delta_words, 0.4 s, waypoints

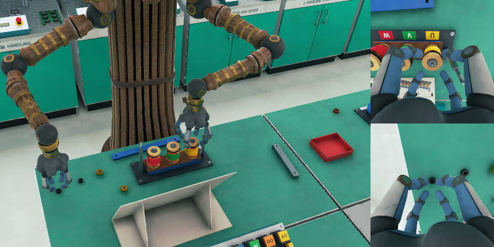R -464 1422 1222, 0 100 0, 92 0 -38, 33, tips 0 -26 179, 27 0 179, 0 27 179, -26 0 179. L 107 1331 1438, 0 100 0, 38 0 93, 73, tips 0 46 179, 46 0 179, 0 -46 179, -46 0 179. Base. Camera 1478, 4 65 76, 100 -6 0

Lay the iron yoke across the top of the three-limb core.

R right 0 open 1t500499500i500500500m500500500r500500500 L right 4 up 48 away 1 ccw 11 close 5t500497499i497500500m500503500r502500500 B500500500
